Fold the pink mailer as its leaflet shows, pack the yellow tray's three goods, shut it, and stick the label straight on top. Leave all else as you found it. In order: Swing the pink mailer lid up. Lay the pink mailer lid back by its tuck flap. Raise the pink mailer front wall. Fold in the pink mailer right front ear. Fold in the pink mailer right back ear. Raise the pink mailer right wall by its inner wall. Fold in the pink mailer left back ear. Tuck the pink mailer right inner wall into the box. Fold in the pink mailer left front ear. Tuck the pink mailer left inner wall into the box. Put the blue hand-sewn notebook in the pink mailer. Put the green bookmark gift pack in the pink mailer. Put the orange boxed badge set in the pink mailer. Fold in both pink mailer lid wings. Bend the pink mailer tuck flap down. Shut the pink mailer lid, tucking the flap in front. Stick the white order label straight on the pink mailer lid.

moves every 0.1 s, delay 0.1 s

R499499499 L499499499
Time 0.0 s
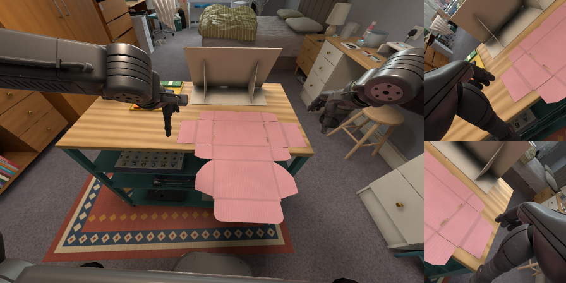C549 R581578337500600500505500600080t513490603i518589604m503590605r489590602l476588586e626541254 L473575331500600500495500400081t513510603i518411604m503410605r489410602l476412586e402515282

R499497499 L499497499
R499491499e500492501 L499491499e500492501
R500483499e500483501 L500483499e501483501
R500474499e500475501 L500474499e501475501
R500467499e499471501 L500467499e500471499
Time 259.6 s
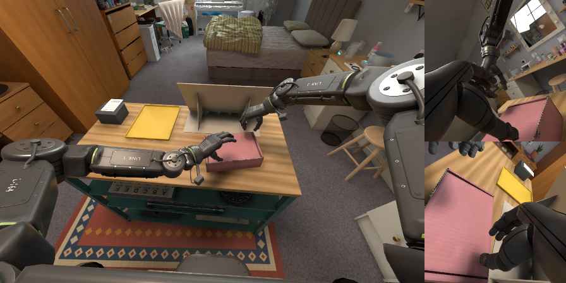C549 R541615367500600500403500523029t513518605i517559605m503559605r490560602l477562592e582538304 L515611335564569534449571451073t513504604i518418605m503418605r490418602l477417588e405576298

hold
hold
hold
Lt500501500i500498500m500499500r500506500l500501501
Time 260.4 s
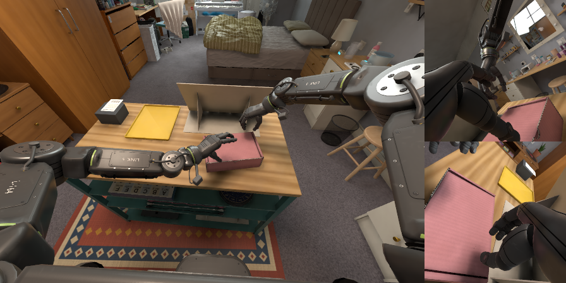C549 R541615367500600500403500523028t513519605i517560605m503560605r490560602l477562592e581538304 L514611335565569534449571452081t513508604i519412605m505413606r490453589l480447592e404577298

Lr501506477l500509467
Lm500499500l499499484
Li500496499r500500496l501500497
Ll501500497
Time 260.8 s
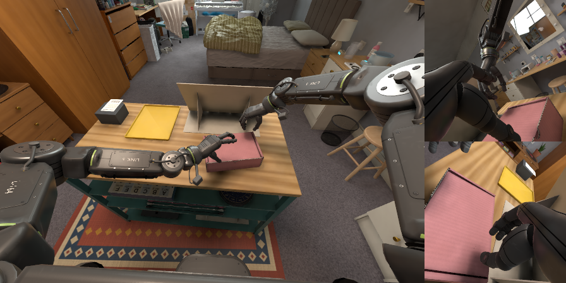C549 R541615367500600500403500523028t513519605i517560605m503560605r490560602l477562592e581538304 L514611335565569534449571452081t513510603i520415606m505411605r492466557l482467552e404577298

hold
Ll500500499
hold
Le497504496
Le497514491
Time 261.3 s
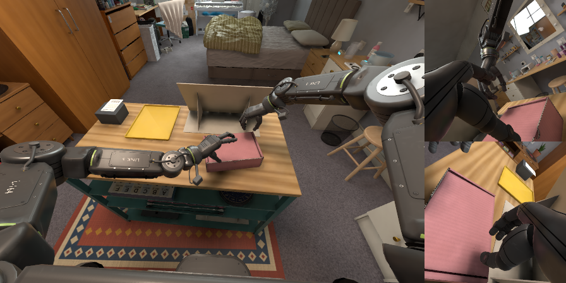C549 R541615367500600500403500523028t513519605i517560605m503560605r490560602l477562592e581538304 L514611335565569534449571452081t513510603i520412605m505411605r492466556l482468551e404577298

Le495522486
Le495526483
L499501500501501498500t500492501i500504501m500504500e495530479
L497497498504506493500t500486501i500509501m500509500e493536471
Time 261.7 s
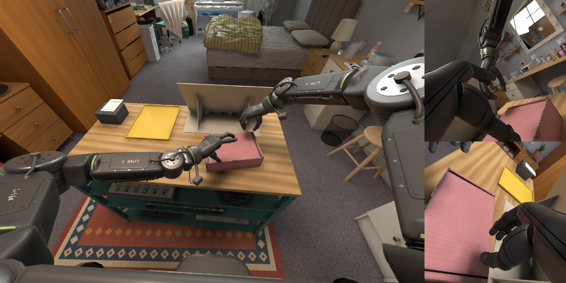C549 R541615367500600500403500523028t513519605i517560605m503560605r490560602l477562592e581538304 L515611335564569533449571452081t512510603i520412605m505411605r492466556l482468551e404582294

L496493496508511489500t500485501i500512500m500512500
L494491494510514486500t500487500m500512500
L492492493511515485500t500487500i500508499m500512500
L489494494511515485500t500486500i500511500m500512500
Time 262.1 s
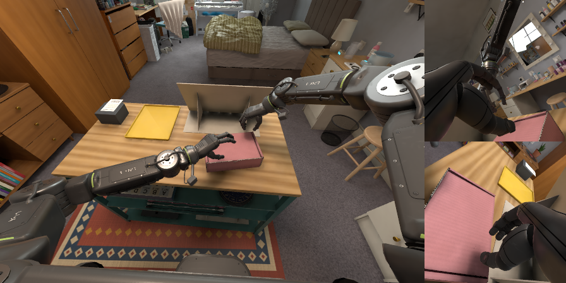C549 R541615367500600500403500523028t513519605i517560605m503560605r490560602l477562592e582538304 L514607332576558530453581464056t513493604i520425605m505424605r492466556l482468551e403596284

L487495495511514485500t500492500i500513500m500512500
L488495495511514484500t500495500i500512500m500511500
L490493495511515483500t500497500i500505500m500505500
L491491495511515483500i500504500m500504500
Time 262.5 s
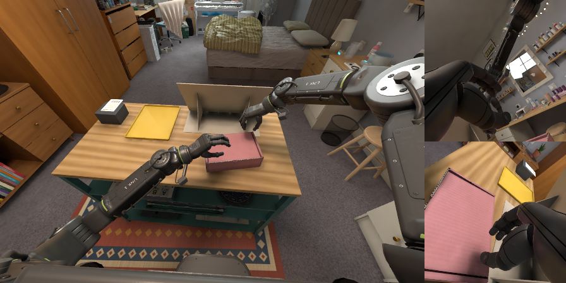C549 R541615367500600500403500523028t513519605i517560605m503560605r490560602l477562592e581538305 L511604330588541522462591482032t513483604i520439605m505438605r492466556l482468551e413617267

L493491495511514485500t500495499i500503500m500503499l500499499
L496494497507510489500t500501500i500501500m500501500
L498498499504506494500t500495499i500503499m500503499
Lt500501500i501500500m500500501
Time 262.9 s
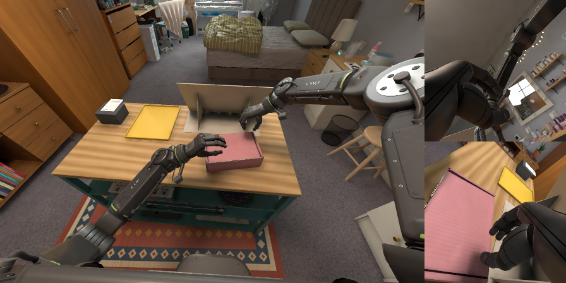C549 R541615367500600500403500523028t513519605i517560605m503560605r490560602l477562592e581538304 L509601328596525513475597496026t513480604i520441605m505441605r492466556l482467550e422622264

hold
Lm500499500
Li500499500
B500501499
B499505498
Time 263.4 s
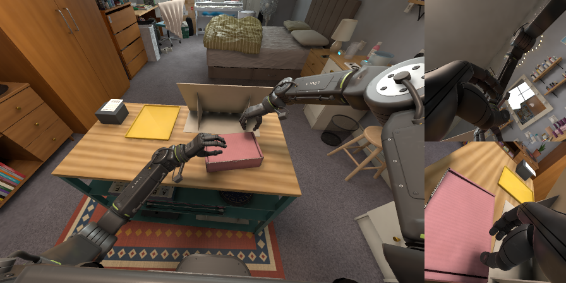C549 R541615367500600500403500523028t513519605i517560605m503560605r490560602l477562592e581538304 L509600328596524512476597497026t512480604i521442605m505441605r492466556l482467550e423622265

B497510496
B496514493
L498501500 B496519491
B495523489
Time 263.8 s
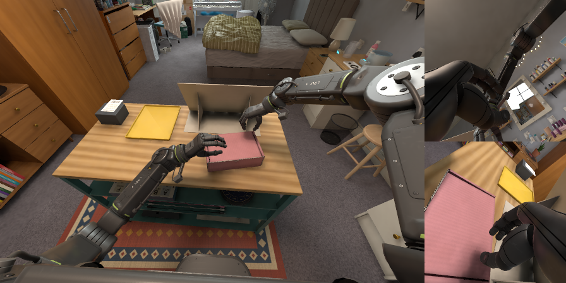C549 R541615367500600500403500523028t513519605i517560605m503560605r490560602l477562592e581538304 L509600328596524512476597497026t512480604i520441605m505441605r492466556l482467550e422622264

L499502502 B493527487
B492532485
B491536484
B491540482
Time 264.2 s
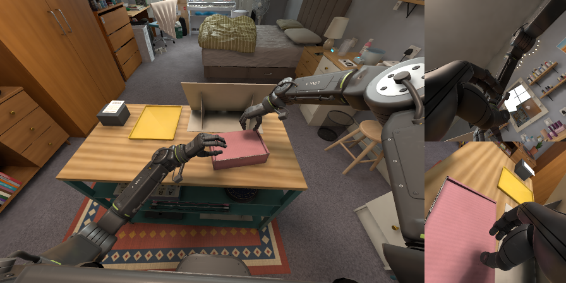C549 R541615367500600500403500523028t513519605i517560605m503560605r490560602l477562592e581538304 L509600327596524512476597497026t512480604i520441605m505441605r492466556l482467550e422622264

B490544480
B489548477
B488551476
B488554475
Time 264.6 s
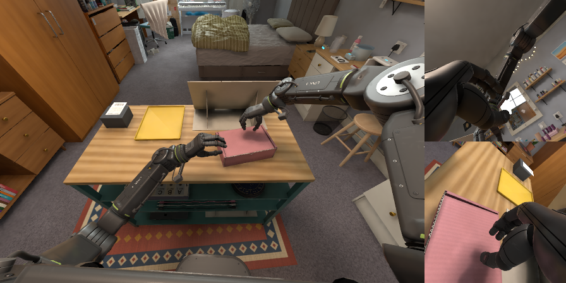C549 R541615367500600500403500523028t513519605i517560605m503560605r490560602l477562592e581538304 L509600327596524512476597497026t512480604i520441605m505441605r492466556l482467550e422622264

B488557474
B487560473
B485563471
B484566469
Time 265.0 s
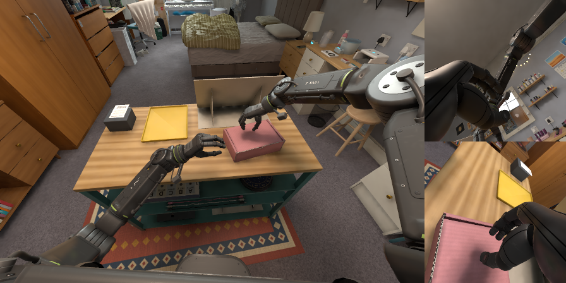C549 R539615366500600500403500523028t513519605i517560605m503560605r490560602l477562592e578536302 L507600326596524512476597497026t512480604i520441605m505441605r492466556l482467550e419622262

B484568468
B484569468
B484570467
B484572467
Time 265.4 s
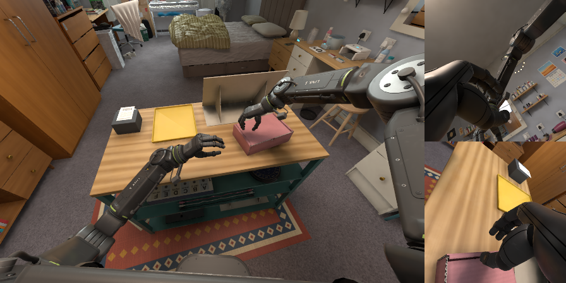C549 R539615366500600500403500523028t513519605i517560605m503560605r490560602l477562592e579536303 L507600326596524512476597497026t512480604i520441605m505441605r492466556l482467550e420622262

B484573466
B484574466
B484574465
B483575465
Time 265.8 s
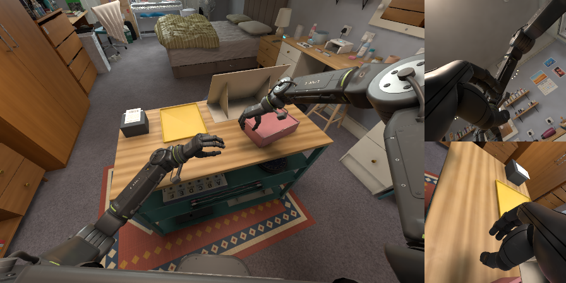C549 R539615366500600500403500523028t513519605i517560605m503560605r490560602l477562592e579536303 L507600326596524512476597497026t512480604i520441605m505441605r492466556l482467550e420622262

B483574466
B484574466
B484573466
B484572466
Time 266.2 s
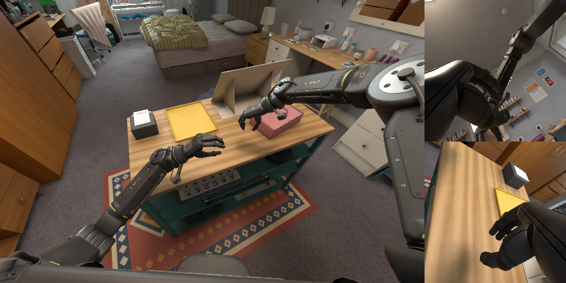C549 R539615366500600500403500523028t513519605i517560605m503560605r490560602l477562592e579536303 L507600326596524512476597497026t512480604i520441605m505441605r492466556l482467550e420622262

B484571467
B484570468
B485567469
B486565470
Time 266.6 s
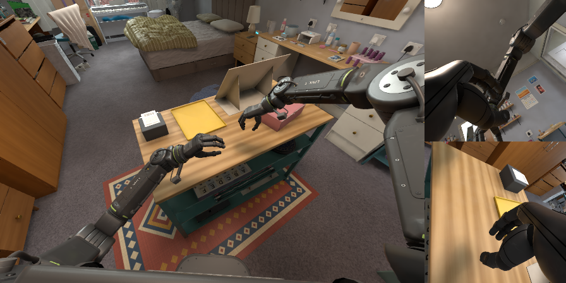C549 R539615366500600500403500523028t513519605i517560605m503560605r490560602l477562592e579536303 L507600326596524512476597497026t512480604i520441605m505441605r492466556l482467550e420622262

B486564472
B487561473
B488558474
B488554474
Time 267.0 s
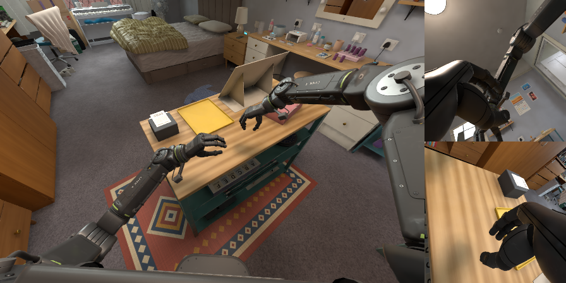C548 R541614367501600500403500523028t513519605i517560605m503560605r490560602l477562592e582538305 L509600328596524512476597497026t512480604i520441605m505441605r492466556l482467550e424622265

B489551474
B489548477
B489544480
B490540481
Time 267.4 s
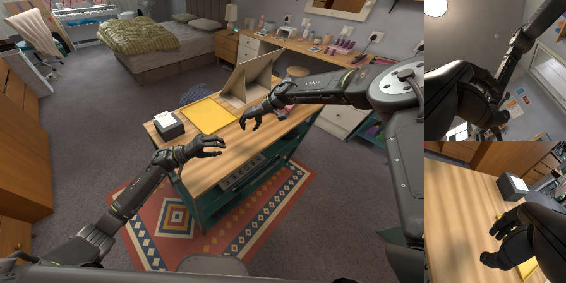C549 R540615366500600500403500523028t513519605i517560605m503560605r490560602l477562592e580537302 L508600326596524512476597497026t512480604i520441605m505441605r492466556l482467550e420622262

B491535483
B492531485
B493527488
B494524489
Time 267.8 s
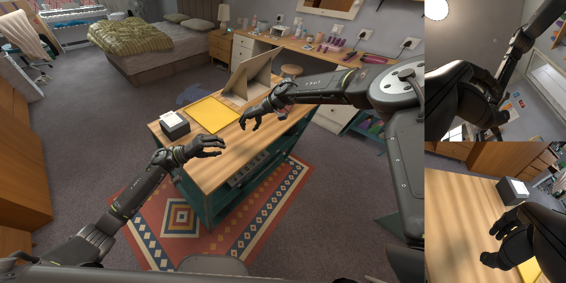C549 R540615366500600500403500523028t513519605i517560605m503560605r490560602l477562592e580537302 L508601326596524512476597497026t512480604i520441605m505441605r492466556l482467550e421622262

B495519491
B496514493
B498510496
hold
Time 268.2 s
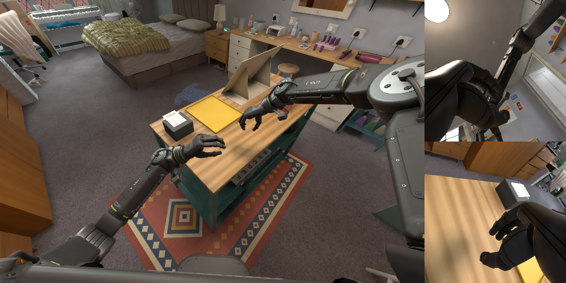C549 R540615366500600500403500523028t513519605i517560605m503560605r490560602l477562592e580537302 L508600326596524512476597497026t512480604i520441605m505441605r492466556l482467550e421622262

B500503499
B501504497
B502509494
B503515491
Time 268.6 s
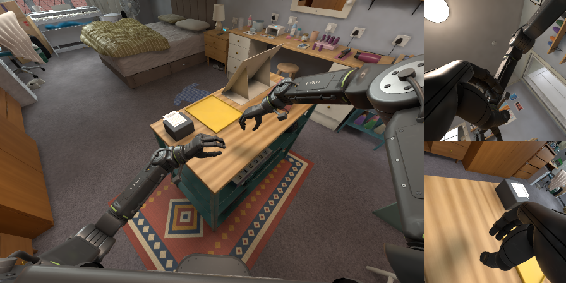C549 R540615366500600500403500523028t513519605i517560605m503560605r490560602l477562592e579536302 L507600326596524512476597497026t512480604i520441605m505441605r492466556l482467550e420622262

B505520488
B507525484
B508529481
B509534479
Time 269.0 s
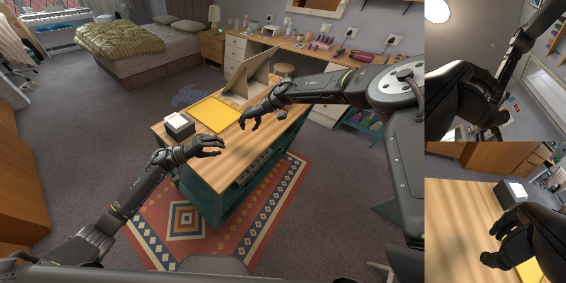C549 R540615366500600500403500523028t513519605i517560605m503560605r490560602l477562592e580537304 L508600327596524512476597497026t512480604i520441605m505441605r492466556l482467550e421622263

B511538476
B512543473
B512547471
B514552469
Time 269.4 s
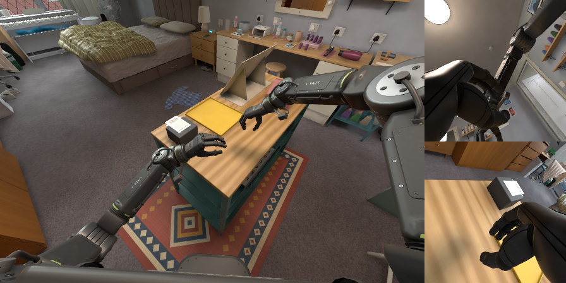C549 R541615367500600500403500523028t513519605i517560605m503560605r490560602l477562592e582538304 L509600328596524512476597497026t512480604i520441605m505441605r492466556l482467550e423622265

B515556466
B515558464
B516560462
B517563461
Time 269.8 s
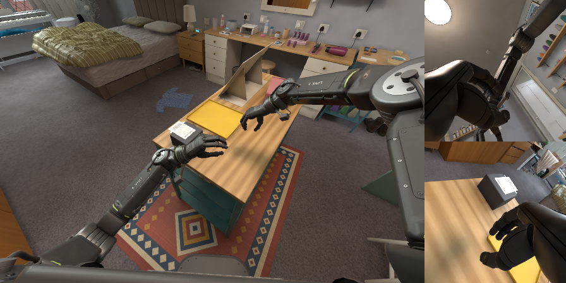C549 R542615366500600500403500523028t513519605i517560605m503560605r490560602l477562592e584537302 L510600326596524512476597497026t512480604i520441605m505441605r492466556l482467550e424623263

B518566459
B519567458
B519569457
B520571456
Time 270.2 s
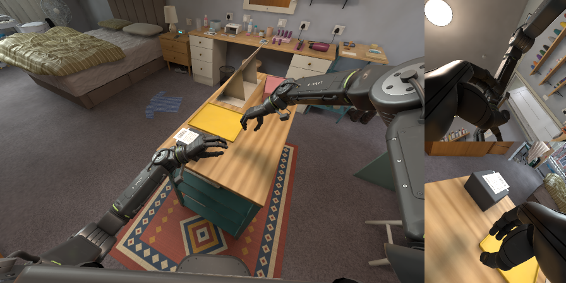C549 R542615366501600500403501523028t513519605i517560605m503560605r490560602l477562592e584537302 L510600326596524512476597497026t512480604i520441605m505441605r492466556l482467550e425622263

B520572455
B520572455
B521573455
B521573455
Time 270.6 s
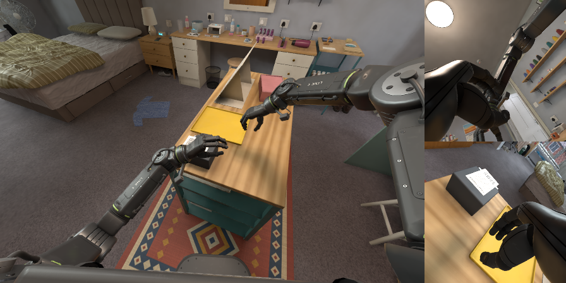C549 R543615366501600500403501523028t513519605i517560605m503560605r490560602l477562592e584537302 L510601326596524512476597497026t512480604i520441605m505441605r492466556l482467550e425622263

B521572455
B521571456
B521571456
B520569457
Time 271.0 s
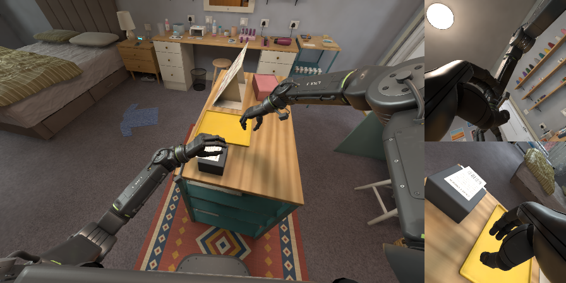C549 R541615367500600500403500523028t513519605i517560605m503560605r490560602l477562592e582538305 L509600327596524512476597497026t512480604i520441605m505441605r492466556l482467550e423622265

B518567458
B518565459
B517563461
B518560462
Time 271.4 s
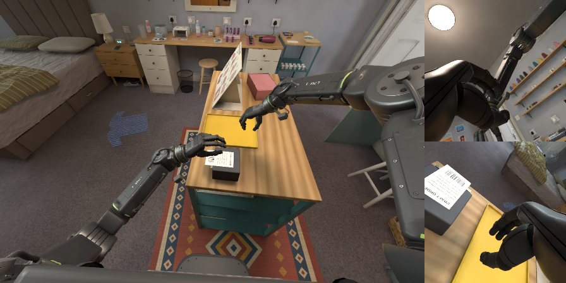C549 R541615367501600500403501523028t513519605i517560605m503560605r490560602l477562592e582538303 L509600327596524512476597497026t512480604i520441605m505441605r492466556l482467550e423622264

B517557464
B516554467
B514550470
B512546472
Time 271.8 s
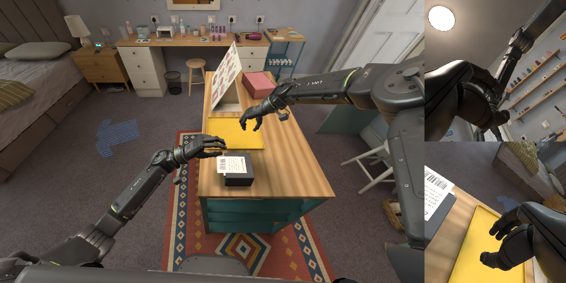C549 R541615364501600500403501523028t513519605i517560605m503560605r490560602l477562592e583536300 L509601325596524512476597497026t512480604i520441605m505441605r492466556l482467550e423622260

B510541474
B508537476
B507533479
B506528482
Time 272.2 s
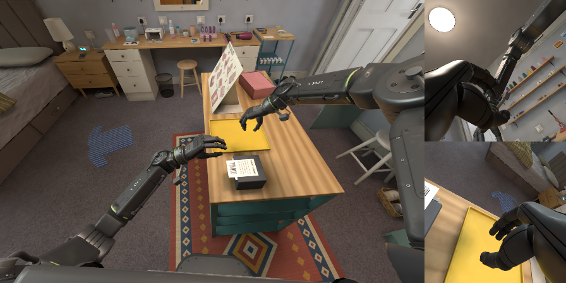C549 R541615364500600500403501523028t513519605i517560605m503560605r490560602l477562592e583536299 L509601324596524512476597497026t512480604i520441605m505441605r492466556l482467550e422622259

B506523486
B505519489
B503514491
B502508494
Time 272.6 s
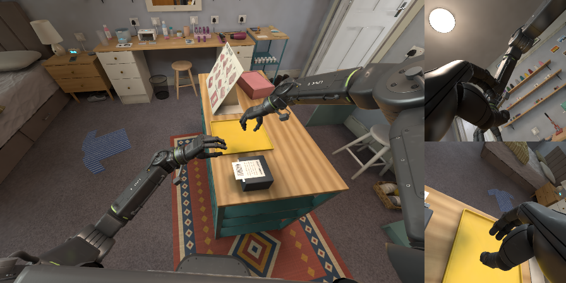C549 R541615364501600500403501523028t513519605i517560605m503560605r490560602l477562592e583536299 L509601324596524512476597497026t512480604i520441605m505441605r492466556l482467550e422622259

hold
hold
hold
hold
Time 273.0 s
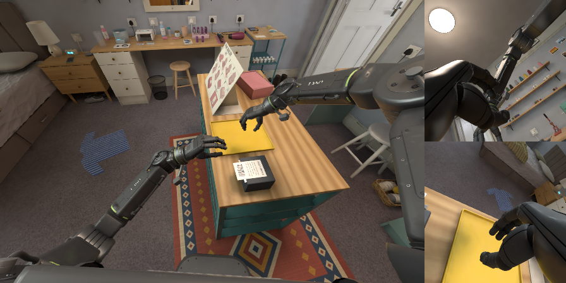C549 R541615364500600500403500523028t513519605i517560605m503560605r490560602l477562592e583536300 L509601324596524512476597497026t512480604i520441605m505441605r492466556l482467550e422622259

hold
hold
L502523498
L504545496500499500500
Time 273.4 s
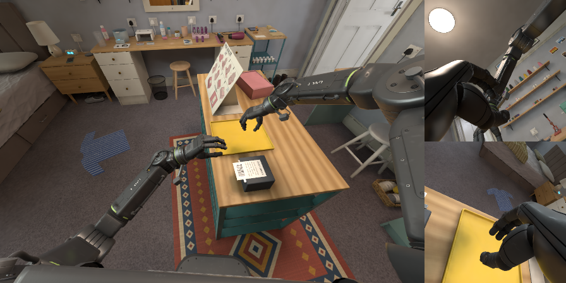C549 R541615364500600500403500523028t513519605i517560605m503560605r490560602l477562592e583536300 L509601324596524512476597497026t512480604i520441605m505441605r492466556l482467550e422622259

L506563495
L507567495500498500500
L511565496
L517558497
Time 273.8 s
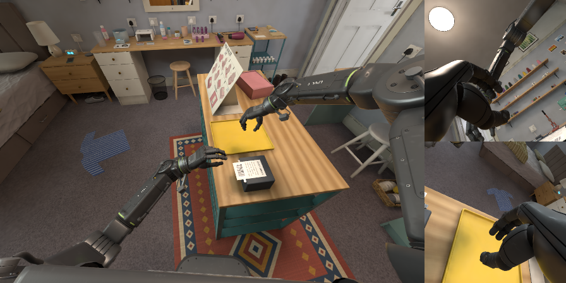C549 R541615364500600500403500523028t513519605i517560605m503560605r490560602l477562592e583536300 L510617324596523513477597497026t512480604i520441605m505441605r492466556l482467550e427626256

L525543500500499501500
L530527502
L531513503
L529506503
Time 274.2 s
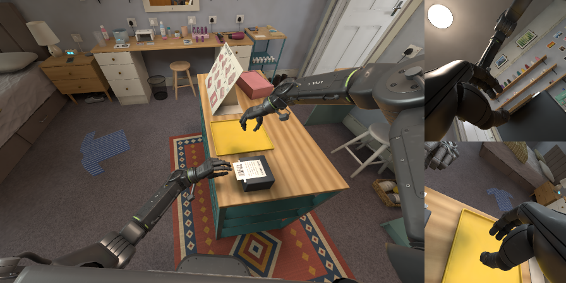C549 R541615364500600500403500523028t513519605i517560605m503560605r490560602l477562592e583536300 L517632324596523514477597496026t512480604i520441605m505441605r492466556l482467550e437628256

L520502502
hold
hold
hold
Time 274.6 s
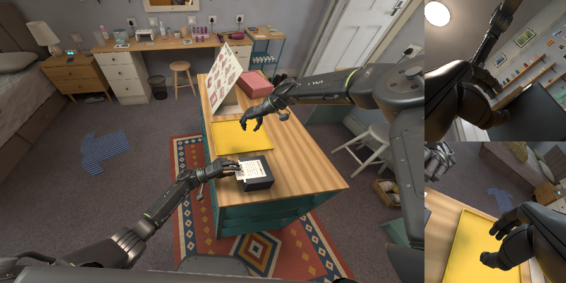C549 R541615364500600500403500523028t513519605i517560605m503560605r490560602l477562592e582536300 L525634325596524514476597496026t512480604i520441605m505441605r492466556l482467550e442628259

hold
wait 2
L499500497
L499500496
hold
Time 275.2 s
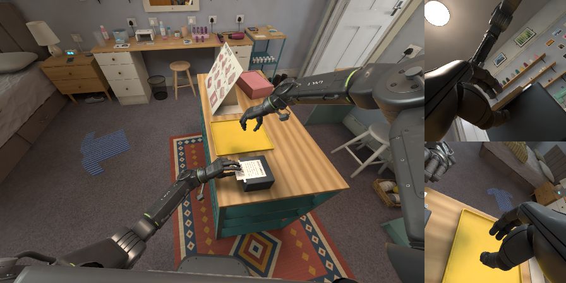C549 R541615364500600500403500523028t513519605i517560605m503560605r490560602l477562592e582536300 L525634324596524514476597496026t512480604i520441605m505441605r492466556l482467550e442628259

hold
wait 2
Lt500496500i500504500m500504500
hold
Li500504500m500504500
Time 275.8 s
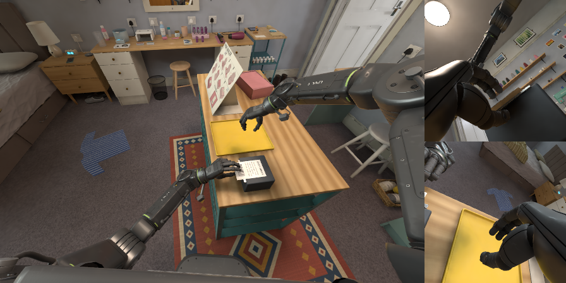C549 R541615364500600500403500523028t513519605i517560605m503560605r490560602l477562592e582536300 L525633324596524514476597496025t512480604i520442605m505442605r492466556l482467550e441628258

Lt500497500i500505500m500505500
Lt500497500
Li500505500m500505500
Lt500497500i500505500m500505500
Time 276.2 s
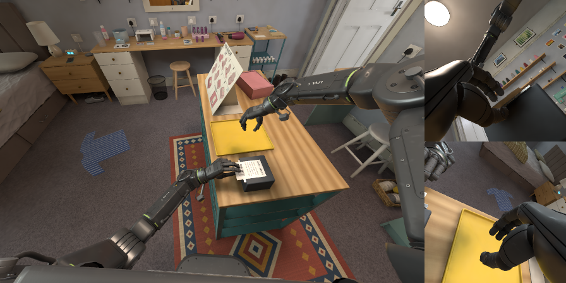C549 R541615364500600500403500523028t513519605i517560605m503560605r490560602l477562592e582536300 L525633324596524514476597496015t513475604i520448605m505448605r492466556l482467550e441628258

Lt500497500i500505500m500505500
Lt500497500i499505500m500505500
Lt500497500i499505500m500505500
Lt500497500i500505500m500505500
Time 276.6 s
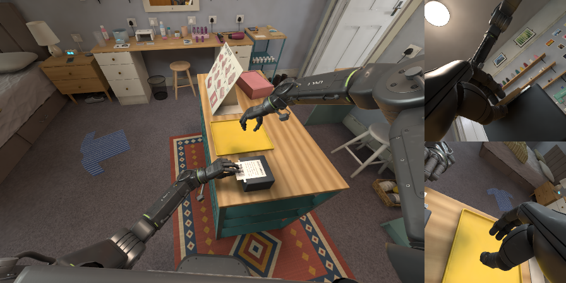C549 R541615364500600500403500523028t513519605i517560605m503560605r490560602l477562592e582536300 L525633324596524514476597496006t513472604i520453605m505453605r492466556l482467550e441628258

Lt500496500i500504500
Lm500501500
Lt500496500
Lt500495500
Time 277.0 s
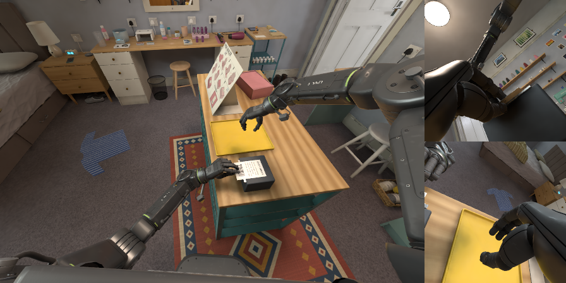C549 R541615364500600500403500523028t513519605i517560605m503560605r490560602l477562592e583536300 L525633324596524514476597496000t513469604i520457606m505457606r492466556l482467550e441628258

Lt500495498i499505498m500504498
Lt502479490i496513494m499512493r500500498l500500499
Lt505466478i493520489m498519487l500500498
Lt507460473i492522488m498520486r500500497
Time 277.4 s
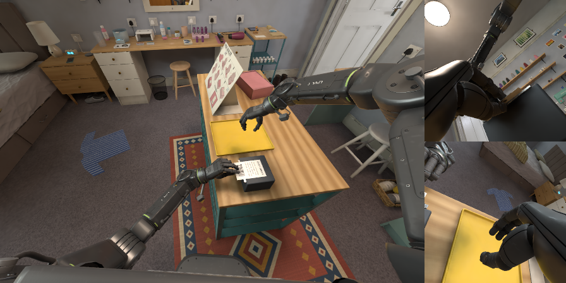C549 R541615364500600500403500523028t513519605i517560605m503560605r490560602l477562592e582536300 L525633324596524514476597496000t513468604i520458605m505458605r492466555l482467549e441628258

Ll501500498
L497496499t506463474i492521488r500500498l501499498e500501498
L493484498r500500498
L487468497r500500498l500500498
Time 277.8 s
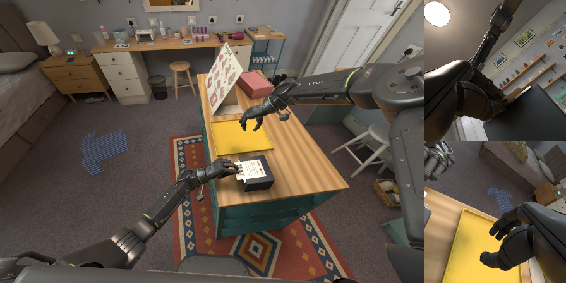C549 R541615364500600500403500523028t513519605i517560605m503560605r490560602l477562592e582536300 L525633324596524514476597496000t513466604i520459605m505459605r492466552l482466547e442628258

L481453496m498518487r500500498l500500498
L480443496
L484436496r500500498l500500498
L488437499500497499500
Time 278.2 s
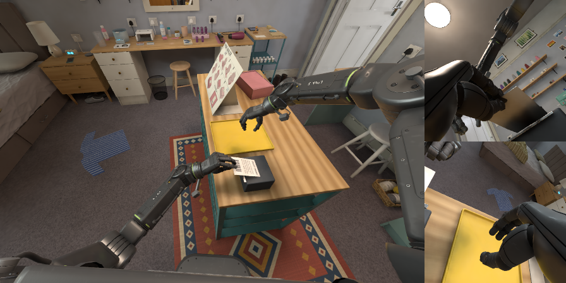C549 R541615364500600500403500523028t513519605i517560605m503560605r490560602l477562592e583536300 L520620323596525514476597496000t513465603i520460605m505459605r492466550l482466545e434627256

L490449504500491500500
L491465510499484500500i492521487m498519486r500499499l500499499
L491480514499479501500
L491490516499476501500e502504485
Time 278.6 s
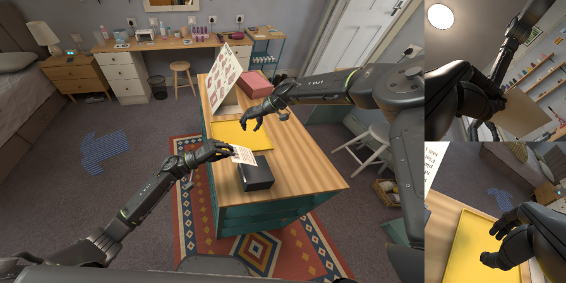C549 R541615364500600500403500523028t513519605i517560605m503560605r490560602l477562592e582536299 L517603325594526521475597494000t513465603i520459605m505459605r492466548l482466543e426625257

L492496517498475501500
L492499518498475501500t506464475r500499499
L492500518498475501500
L492500518498475502500
